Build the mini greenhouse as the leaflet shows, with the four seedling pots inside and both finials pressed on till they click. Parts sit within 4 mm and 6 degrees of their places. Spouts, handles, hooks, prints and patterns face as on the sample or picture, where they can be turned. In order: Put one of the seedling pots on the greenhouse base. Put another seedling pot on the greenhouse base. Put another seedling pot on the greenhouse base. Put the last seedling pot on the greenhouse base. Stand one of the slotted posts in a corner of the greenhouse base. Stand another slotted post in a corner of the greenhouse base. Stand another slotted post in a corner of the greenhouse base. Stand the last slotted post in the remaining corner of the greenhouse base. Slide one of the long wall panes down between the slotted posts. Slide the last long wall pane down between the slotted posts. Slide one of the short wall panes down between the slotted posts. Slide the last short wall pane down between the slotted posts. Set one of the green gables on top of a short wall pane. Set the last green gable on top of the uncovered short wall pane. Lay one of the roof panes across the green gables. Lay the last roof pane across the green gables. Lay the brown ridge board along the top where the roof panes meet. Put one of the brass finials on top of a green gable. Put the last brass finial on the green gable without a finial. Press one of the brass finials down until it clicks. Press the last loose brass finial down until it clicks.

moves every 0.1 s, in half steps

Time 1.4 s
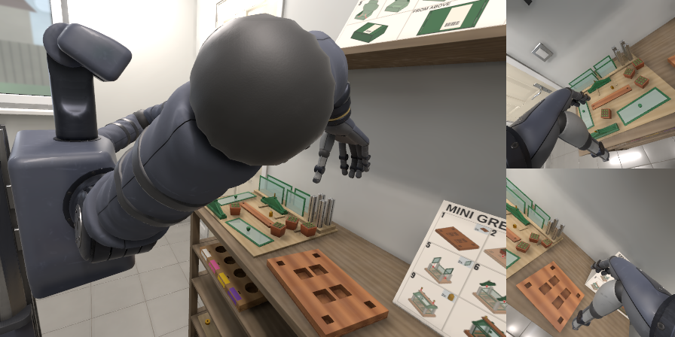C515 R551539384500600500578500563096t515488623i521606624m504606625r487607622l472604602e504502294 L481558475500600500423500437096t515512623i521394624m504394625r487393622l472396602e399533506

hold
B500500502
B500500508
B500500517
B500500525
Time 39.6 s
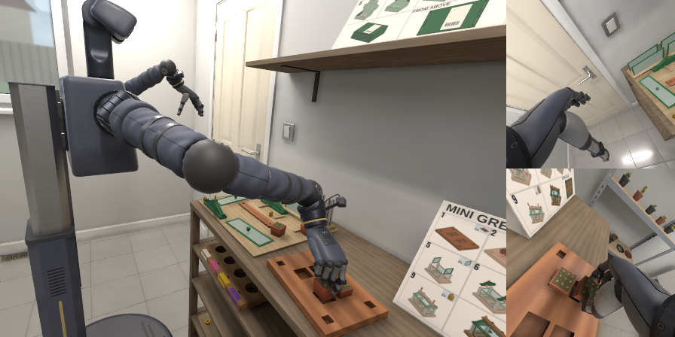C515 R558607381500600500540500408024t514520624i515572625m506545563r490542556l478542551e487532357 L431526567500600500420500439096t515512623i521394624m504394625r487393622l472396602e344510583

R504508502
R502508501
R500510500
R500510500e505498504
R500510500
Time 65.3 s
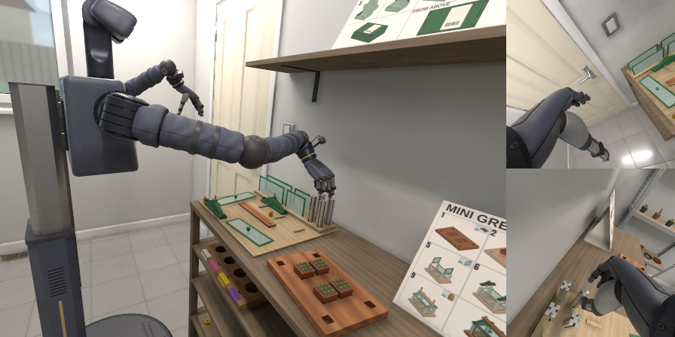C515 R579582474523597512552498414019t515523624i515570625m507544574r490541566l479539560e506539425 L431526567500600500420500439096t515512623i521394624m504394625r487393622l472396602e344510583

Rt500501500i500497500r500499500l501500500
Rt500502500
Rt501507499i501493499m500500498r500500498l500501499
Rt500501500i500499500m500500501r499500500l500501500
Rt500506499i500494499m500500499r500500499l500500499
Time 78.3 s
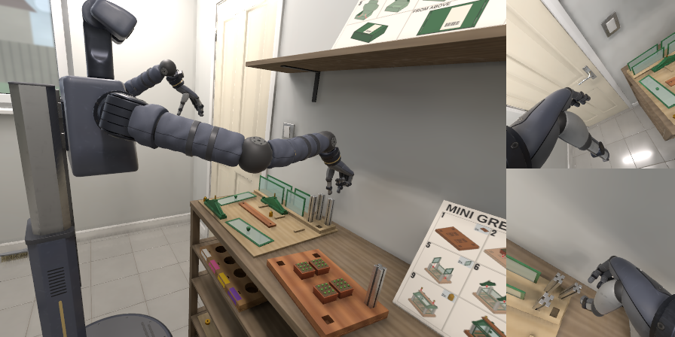C515 R589580477502600502588498548017t515525624i515569625m506543574r490540566l478539559e507537410 L431526567500600500420500439096t515512623i521394624m504394625r487393622l472396602e344510583

R500516524498488499500
R500508511
R500502500
hold
hold
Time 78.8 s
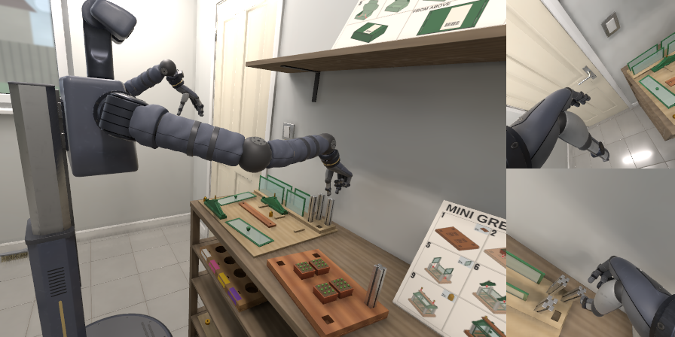C515 R589582480502600501585498553017t515525624i515569625m506543574r490540566l478539559e507538414 L431526567500600500420500439096t515512623i521394624m504394625r487393622l472396602e344510583

R500512500
R500526500e498504499
R499534502499500497500
R500536500
R498534499500500500500
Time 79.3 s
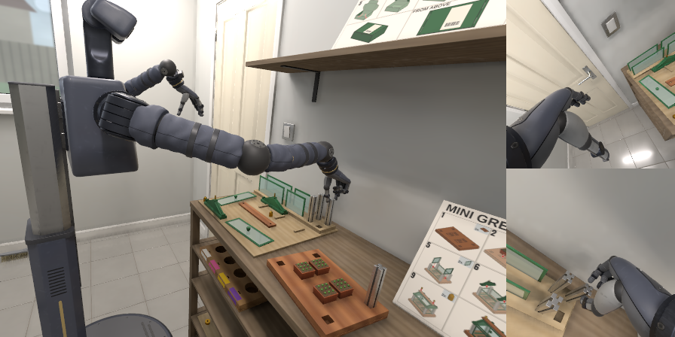C515 R589590481503600501585497553017t515525624i515569625m506543574r490540566l478539559e507540414 L431526567500600500420500439096t515512623i521394624m504394625r487393622l472396602e344510583

R500524500
R500514500
hold
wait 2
Rt500504500i500496500
hold
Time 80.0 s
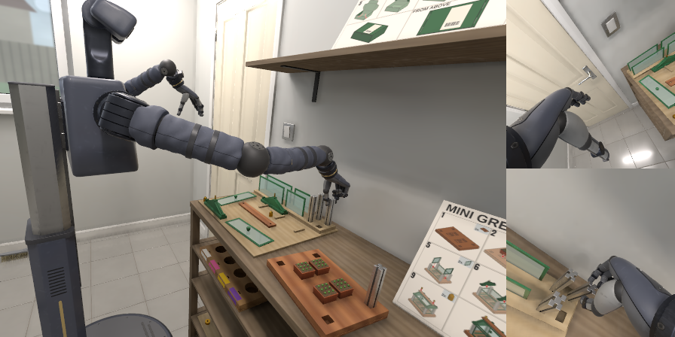C515 R589593481503600501585497553017t515525624i515569625m506543574r490540566l478539559e506542415 L431526567500600500420500439096t515512623i521394624m504394625r487393622l472396602e344510583

Rt500504500i500496500
Rt500504500i500496500
Ri500496500
Rt500503500i500496500
Rt500503500i501495500
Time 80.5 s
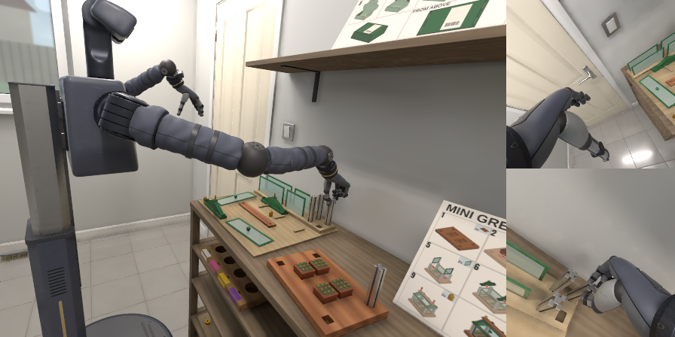C515 R589593481503600501585497553008t515530624i515563626m506543574r490540566l478539559e506542415 L431526567500600500420500439096t515512623i521394624m504394625r487393622l472396602e344510583

Rt500506498i501493498
Rt502518494i503483493m500500497r500500498l501500498
Rt503527489i505474488r500500497
Rt503527489m500500497l501500497
Rt503528489i505475489m500500497r500500497
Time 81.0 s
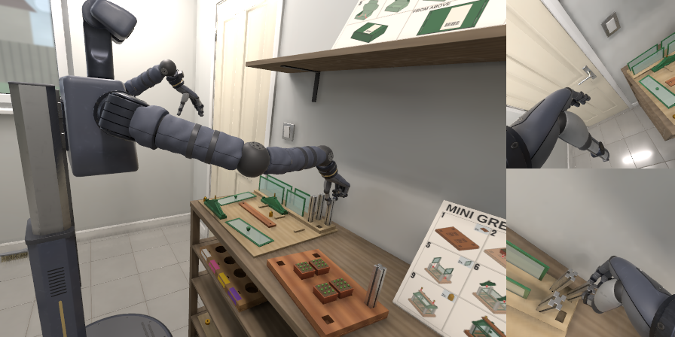C515 R589593480503600501585497553005t515532624i515560625m506544572r490540564l479539558e506542415 L431526567500600500420500439096t515512623i521394624m504394625r487393622l472396602e344510583

Rt503528488i505474488m500500497r500500497l500500498
Rt503529488i505473488m500500497l500500498
Rm500500497r500500497l500500498
R500490500i505472487m500500497l500501498
R500474500t504529487m500500497r500501497l500501498
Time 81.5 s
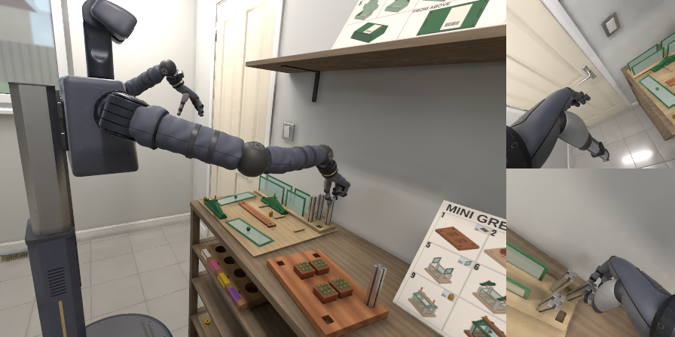C515 R589591481503600501585497553004t515533624i516561625m506544567r491540559l479540554e506541415 L431526567500600500420500439096t515512623i521394624m504394625r487393622l472396602e344510583

R497460492i505471486m500500497l500501498
R493452481t504530486i506470485m500500497l500501498
R489454457500502500500m500501498r499501499
R480464427500504500500t505533484i507467483r499501499l500501499
R472478406t505534483i507466482m500501499
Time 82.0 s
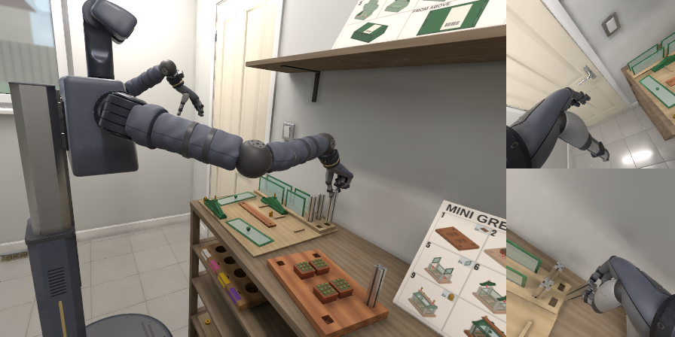C515 R585581469503600501586497551004t515533623i516561625m507545563r490541557l478542551e507538402 L431526567500600500420500439096t515512623i521394624m504394625r487393622l472396602e344510583

R469490398502504501500r500501499e479490392
R468494396
R468496396499504502500
R468496396499504502500
R469496398
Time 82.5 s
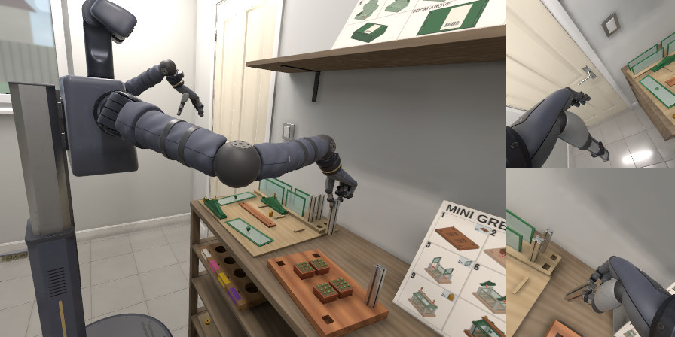C515 R577579440503600501588497548004t515534623i516561625m507545563r490542556l478542551e498535374 L431526567500600500420500439096t515512623i521394624m504394625r487393622l472396602e344510583

R470496396500502500500
R468496396500504500500
R468496396499504502500
R469496398499504502500
R469496398502504501500
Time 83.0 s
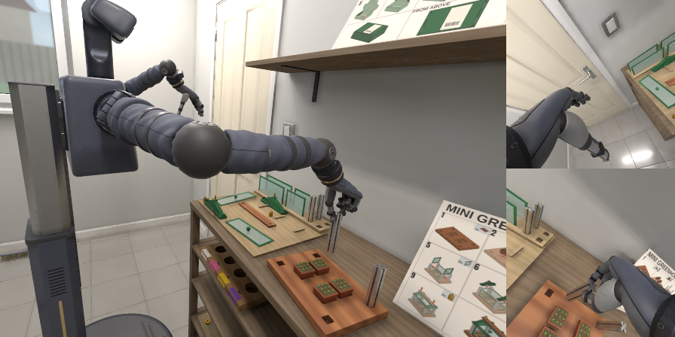C515 R569578411503600501589497545004t515534623i516561625m507545563r490542556l478542551e484524353 L431526567500600500420500439096t515512623i521394624m504394625r487393622l472396602e344510583

R470496396502504501500
R470494396
R470496396500504500500e442456463
R470496396e445458471
R469496398499504502500e447460476
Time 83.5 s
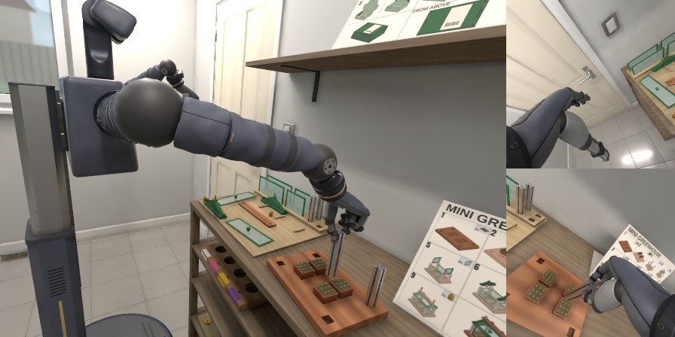C515 R560577382504600501591496542004t515534623i516561625m507545563r490542556l478542551e468510341 L431526567500600500420500439096t515512623i521394624m504394625r487393622l472396602e344510583

R470502401e454474479
R473514409500504500500
R479526431
R490534460
R497528483
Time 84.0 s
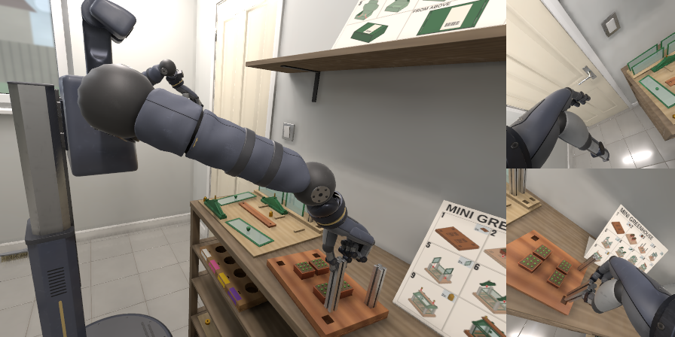C515 R555582364503600501592496540004t515534623i516561625m507545563r490542556l478542551e459507338 L431526567500600500420500439096t515512623i521394624m504394625r487393622l472396602e344510583

R499514497
hold
hold
hold
hold
hold
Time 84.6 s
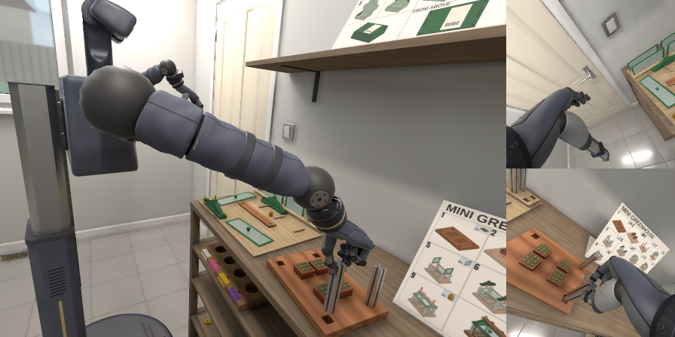C515 R555584364503600501592497540004t515534623i516561625m507545563r490542556l478542551e460507338 L431526567500600500420500439096t515512623i521394624m504394625r487393622l472396602e344510583

R502504501
R500508500
R498510499
R501510498
R501510498
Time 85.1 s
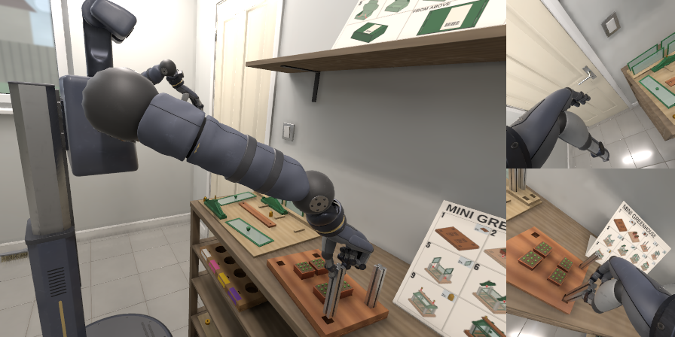C515 R555586364503600501592497540004t515534623i516561625m507545563r490542556l478542551e460508338 L431526567500600500420500439096t515512623i521394624m504394625r487393622l472396602e344510583

R500510500
R499510502
R499510502
R498510499
R499510497
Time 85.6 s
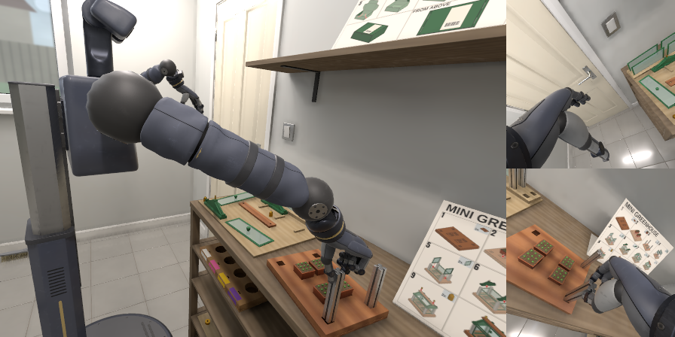C515 R555589364503600501592497540004t515534623i516561625m507545563r490542556l478542551e461509338 L431526567500600500420500439096t515512623i521394624m504394625r487393622l472396602e344510583

R498510499
R498510499499502497500
R496514498
R496518498501502498500
R498518499
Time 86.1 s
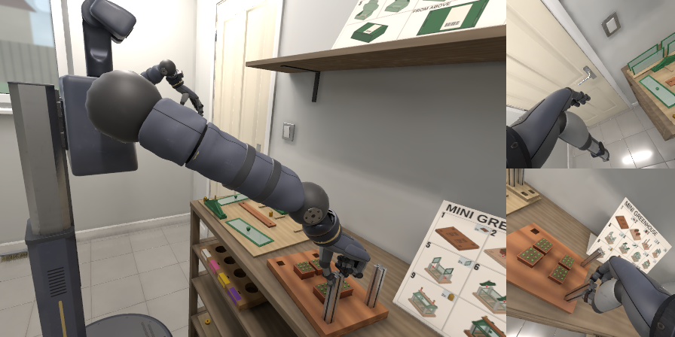C515 R554591364505600501592495538004t515534623i516561625m507545563r490542556l478542551e461509338 L431526567500600500420500439096t515512623i521394624m504394625r487393622l472396602e344510583

R498518499
R500520500
R500522500
R500522500
R500520500
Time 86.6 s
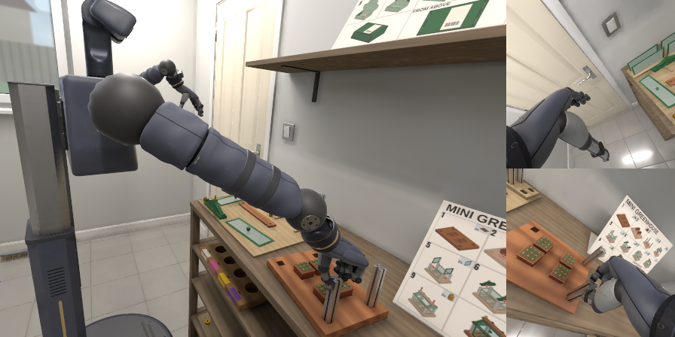C515 R554593364506600501592494538004t515534623i516561625m507545563r490542556l478542551e462510338 L431526567500600500420500439096t515512623i521394624m504394625r487393622l472396602e344510583

R498518499
hold
hold
R505504498500500500500
hold
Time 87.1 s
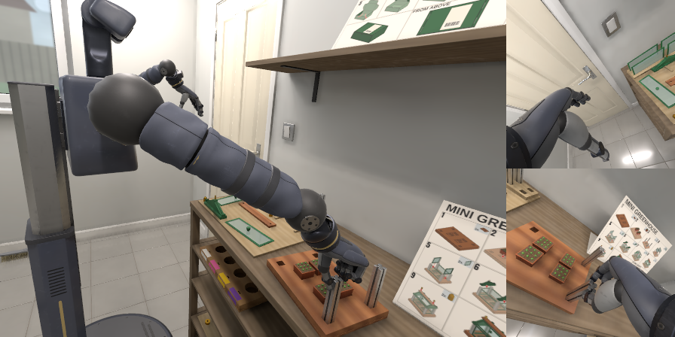C515 R555593363506600501592494538004t515534623i516561625m507545563r490542556l478542551e462510338 L431526567500600500420500439096t515512623i521394624m504394625r487393622l472396602e344510583

R503506499
hold
hold
R502500501
hold
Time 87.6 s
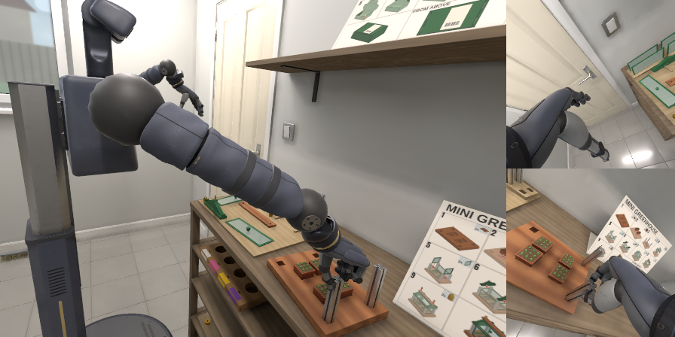C515 R555593363506600501592494538004t515534623i516561625m507545563r490542556l478542551e462510338 L431526567500600500420500439096t515512623i521394624m504394625r487393622l472396602e344510583

hold
hold
hold
R500502500t503519493i504479492
Rt500502500i500498500
Rt500499500i500501500
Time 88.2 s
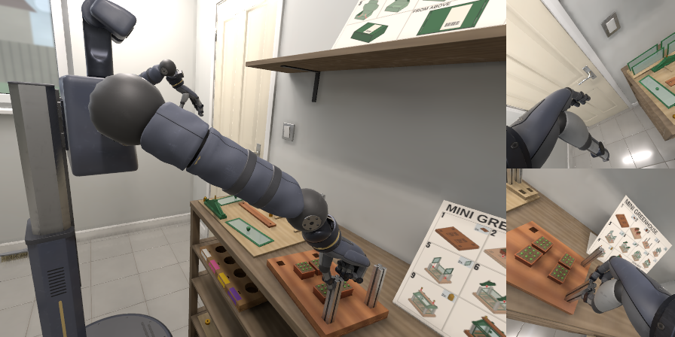C515 R555593363506600501592494538005t516533624i517562626m507545563r490542556l478542551e462510338 L431526567500600500420500439096t515512623i521394624m504394625r487393622l472396602e344510583

R500502500t499498500i499502500
Rt500497499i500503499
Rt499493500i499505500m500500502r500499502l500499501
Rt500493501i499506500m500499506r500500504l501498503
Rt500495501i499503500r500499503l501497504
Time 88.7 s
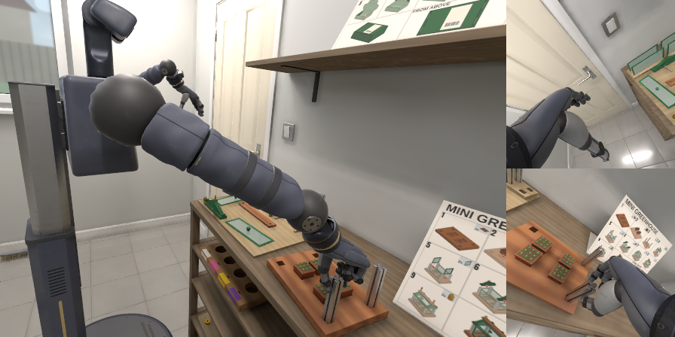C515 R555594363506600501592494538015t515526624i515568625m507545565r490541558l478541552e462510338 L431526567500600500420500439096t515512623i521394624m504394625r487393622l472396602e344510583

R497494501m500500506r500499506l501499505
R497484501499500502500r500499505l500499504
R497468507m500501503l500500503
R500446520501506503500m500500502r500500502
R505438542504514502500t500501500m500500502r500500502l500500502
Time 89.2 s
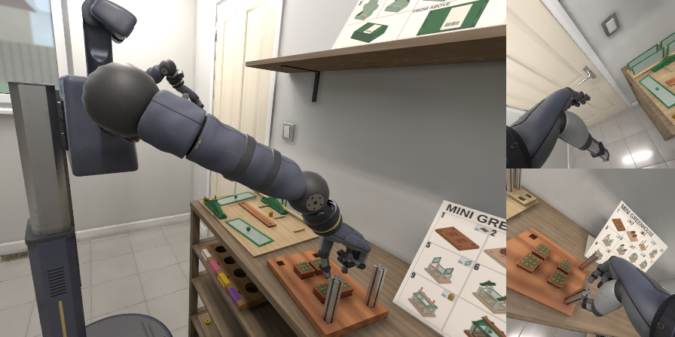C515 R555586365505600501593495536018t515524624i515569625m507545571r490540564l478539558e460506338 L431526567500600500420500439096t515512623i521394624m504394625r487393622l472396602e344510583

R509448568504522502500
R512466589505528502500m500500502
R515482601507534503500
R517494602508536501500
R517500602506536501500m499499501
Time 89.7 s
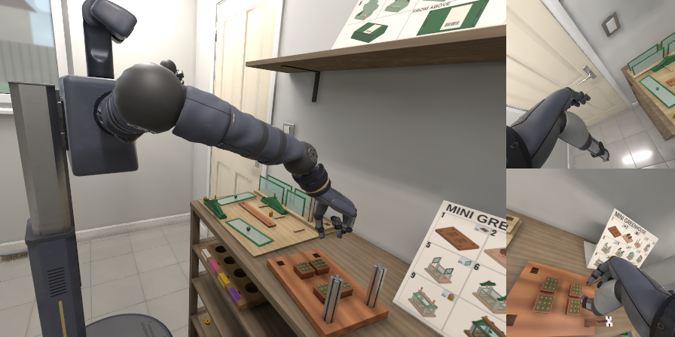C515 R558578392504600506600496507017t515525624i515569625m507544573r490540566l478539560e468505342 L431526567500600500420500439096t515512623i521394624m504394625r487393622l472396602e344510583

R517500602507536499500
R517500602507538499500
R516500604507538499500
R516502606507536499500
R516504604507534499500e568576582
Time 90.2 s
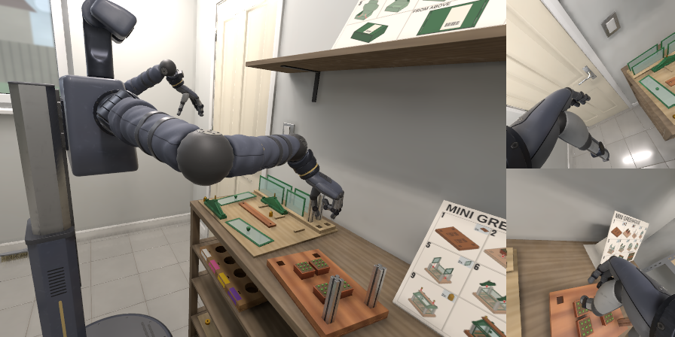C515 R562578418507599510597496475016t515525624i515569625m506543574r490540566l478539560e485528355 L431526567500600500420500439096t515512623i521394624m504394625r487393622l472396602e344510583

R515504603505536498500
R514502605505536498500
R512504604505534498500
R514502605505534498500
R514504605506536496500
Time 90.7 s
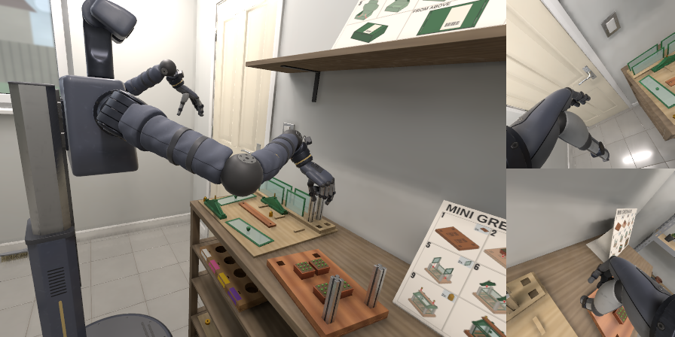C515 R567579450513598513581497442016t515525624i515569625m506543574r490540566l478539560e501543384 L431526567500600500420500439096t515512623i521394624m504394625r487393622l472396602e344510583

R514504605504536495500
R514502605504534495500
R512502604504534495500
R512506600504532495500
R509510586504528495500
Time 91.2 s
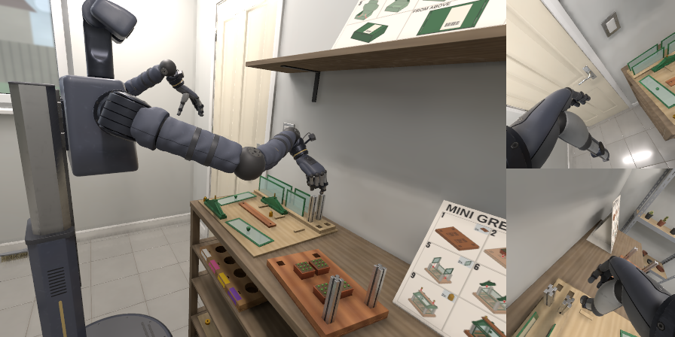C515 R571580478521597512558497419016t515525624i515569625m506543574r490540566l478539560e504546422 L431526567500600500420500439096t515512623i521394624m504394625r487393622l472396602e344510583

R507516558504520495500
R505516533502512496500
R503510512
hold
hold
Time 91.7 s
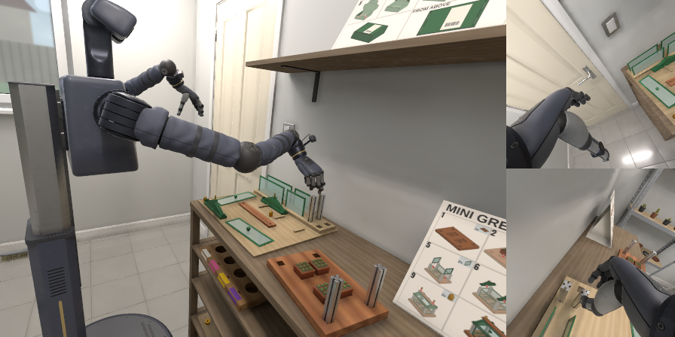C515 R572583485524597511551497414016t515525624i515569625m506543574r490540566l478539560e502545435 L431526567500600500420500439096t515512623i521394624m504394625r487393622l472396602e344510583

hold
R498514499e501500492
R499526497502498501500
R499532497
R499534497
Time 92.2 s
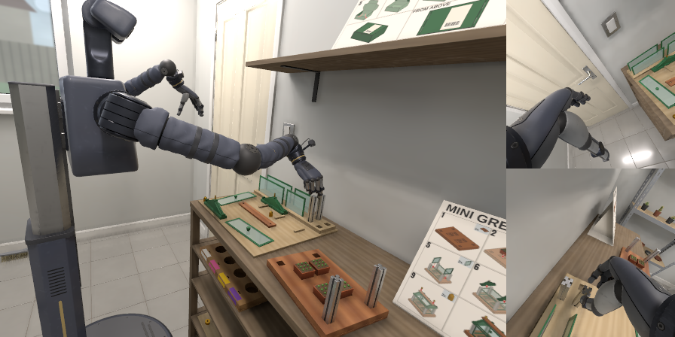C515 R572588484523596512552498415016t515525624i515569625m506543574r490540566l478539560e502546434 L431526567500600500420500439096t515512623i521394624m504394625r487393622l472396602e344510583

R500532500
R500524500
R499514502
hold
hold
hold
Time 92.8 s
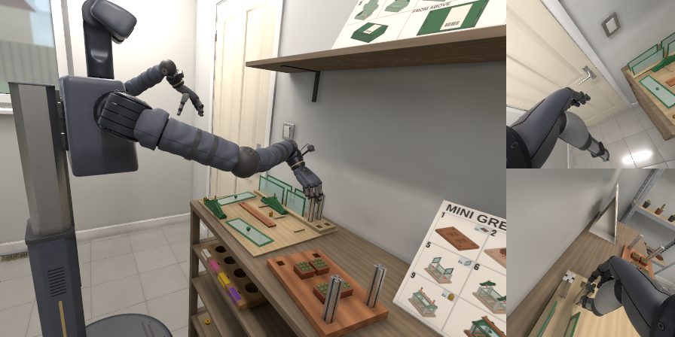C515 R572593484523596512552498415016t515525624i515569625m506543574r490540566l478539560e501549434 L431526567500600500420500439096t515512623i521394624m504394625r487393622l472396602e344510583

Rt500504500i500496500
hold
Rt500504500i500496500
Rt500504500i500496500
Rt500504500i500496500
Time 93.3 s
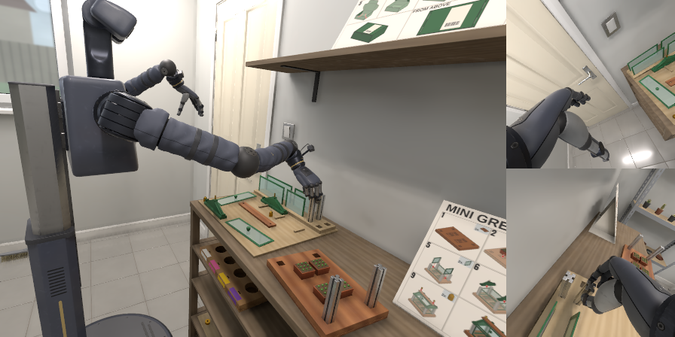C515 R572593484523596512552498415010t515529624i515565625m506543574r490540566l478539560e501549434 L431526567500600500420500439096t515512623i521394624m504394625r487393622l472396602e344510583

Ri500496500
Rt500499500i500499500
Rt501512496i502487496m500500499r500500499l501500499
Rt502525490i504476490m500500497r500500497l501500497
Rt504534485i506468484
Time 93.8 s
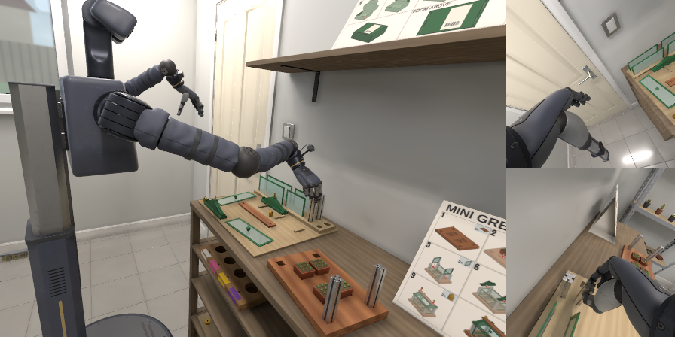C515 R572593484523596512552498415005t515533624i515561625m506543572r490540564l479539558e501549434 L431526567500600500420500439096t515512623i521394624m504394625r487393622l472396602e344510583

Rt504533485m500500497r500500497
Rt504533485i507468484m500500497r500500497l501501497
Rt504533484i507467483m500500497
Rt504534483m500500497r500500497
Rt504535483i507466482m500500497r500500497l500500498
R498490499m500500497l500500498
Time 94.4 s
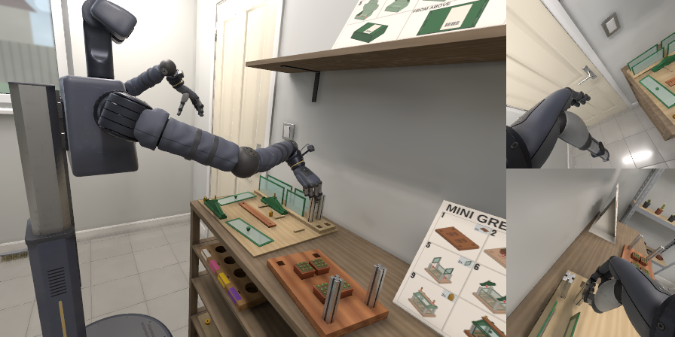C515 R572593484523596512552498415004t515534624i515561625m506543567r490540559l479540554e501549434 L431526567500600500420500439096t515512623i521394624m504394625r487393622l472396602e344510583

R498476499m500500497r500501497l500500498
R500468491m500500497l500501498
R498468481
R495474458500504500500
R489482431500506500500t505535483m500501499r499501499l500501499
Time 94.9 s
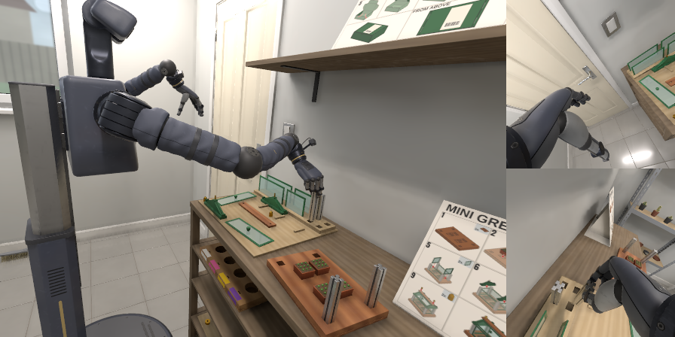C515 R571585478524596511551498414004t515534624i516561625m506544564r491541557l479541551e503547429 L431526567500600500420500439096t515512623i521394624m504394625r487393622l472396602e344510583

R488488411500506500500
R487492402500506500500
R485494399502506501500e499502401
R484494400499506502500
R486492401499508502500
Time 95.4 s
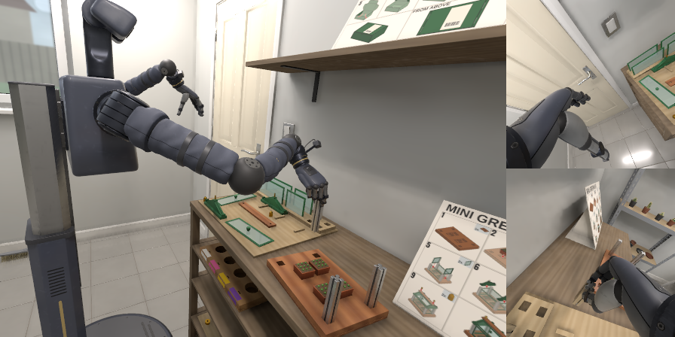C515 R568583453525596511546498411004t515534624i516561625m506544563r490542556l478542551e503549403 L431526567500600500420500439096t515512623i521394624m504394625r487393622l472396602e344510583

R485494399500508500500
R486496401500506500500
R488498406499506502500
R488504424499506502500
R492512450500504500500
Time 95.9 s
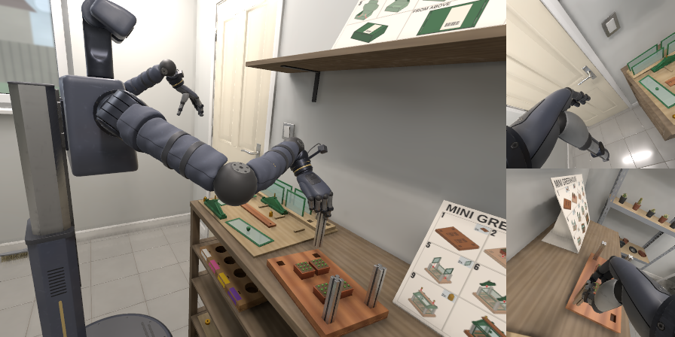C515 R564583426525596509540498409004t515534624i516561625m506544563r490542556l478542551e498547380 L431526567500600500420500439096t515512623i521394624m504394625r487393622l472396602e344510583

R496512474500502500500
hold
hold
hold
R498500499
R498502499e501494498
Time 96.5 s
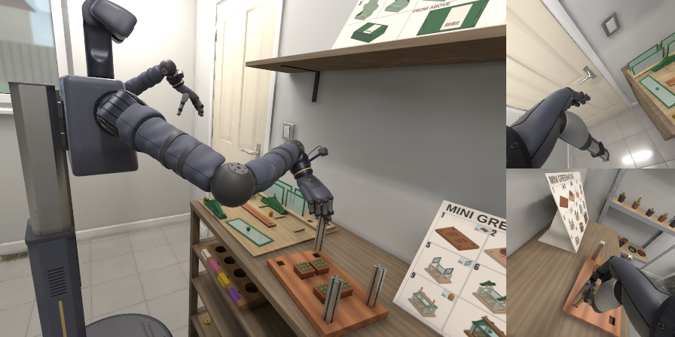C515 R563585424525596509540498408004t515534624i516561625m506544563r490542556l478542551e496547377 L431526567500600500420500439096t515512623i521394624m504394625r487393622l472396602e344510583

R498506499
R501508498
R501510498
R498510499
R498510499
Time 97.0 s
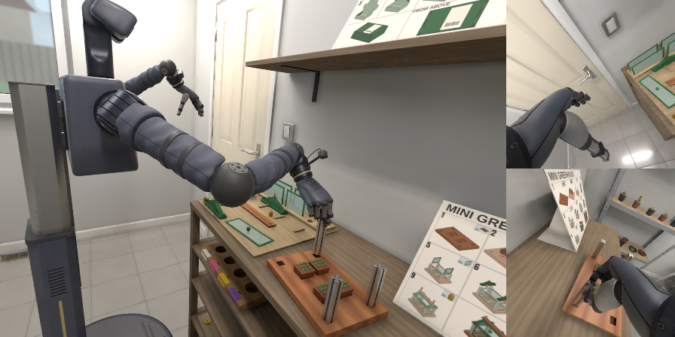C515 R563587424525596509540498408004t515534624i516561625m506544563r490542556l478542551e496547377 L431526567500600500420500439096t515512623i521394624m504394625r487393622l472396602e344510583

R498510499
R500510500
R500510500
R500510500
R500510500
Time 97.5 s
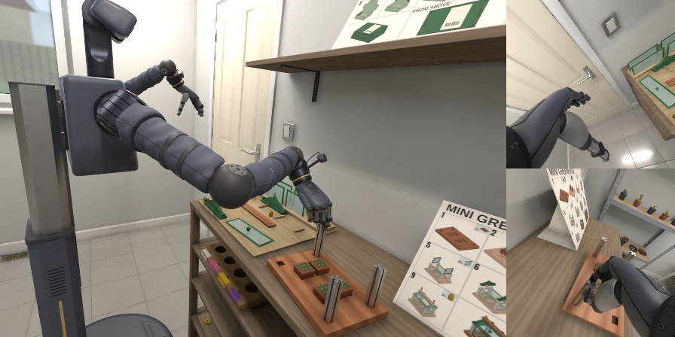C515 R563590424525596509540498408004t515534624i516561625m506544563r490542556l478542551e496548377 L431526567500600500420500439096t515512623i521394624m504394625r487393622l472396602e344510583

R497510501498502499500
R498512504
R498514504497500501500
R499516502497500501500
R500518500
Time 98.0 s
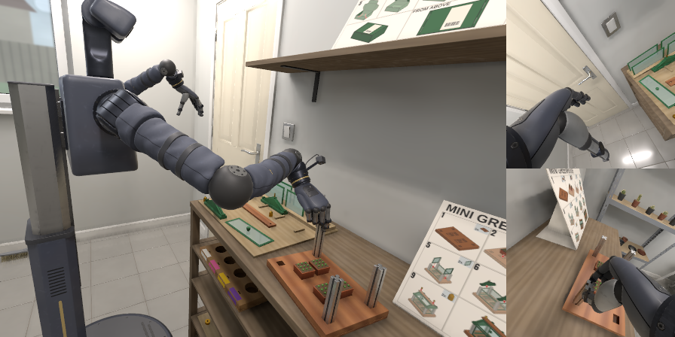C515 R563591425526596507539496408004t516534624i516561625m506544563r490542556l478542551e496549378 L431526567500600500420500439096t515512623i521394624m504394625r487393622l472396602e344510583

R500520500
R500520500
R500518500
R500518500
R500520500
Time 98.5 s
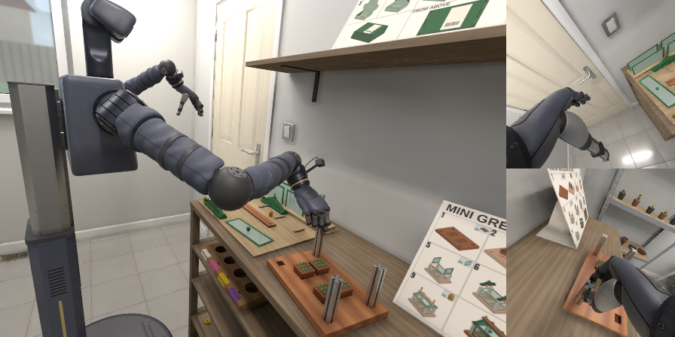C515 R563594425526596507539496408004t516534624i516561625m506544563r490542556l478542551e495550378 L431526567500600500420500439096t515512623i521394624m504394625r487393622l472396602e344510583

R500520500499500502500
hold
hold
R504504500500500500500
hold
hold
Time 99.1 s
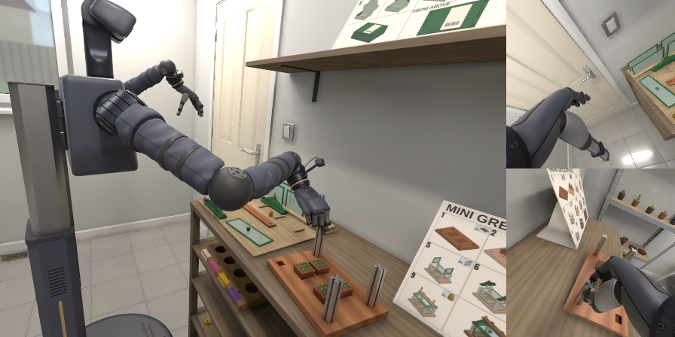C515 R563593425527596507538496408004t516534624i516561625m506544563r490542556l478542551e495550378 L431526567500600500420500439096t515512623i521394624m504394625r487393622l472396602e344510583

hold
hold
R500500500
hold
hold
